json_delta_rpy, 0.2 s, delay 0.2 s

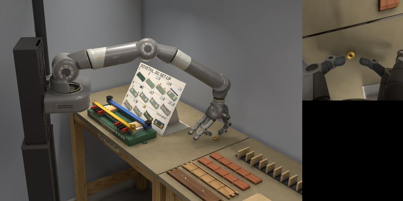R 787 -23 32, -4 -1 -100, -96 -26 4, 37, tips 0 -32 158, 30 124 157, 0 29 160, -30 124 157. Base. Camera 268 -1865 1053, 9 91 -40, 99 -10 0

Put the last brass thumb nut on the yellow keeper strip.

{}
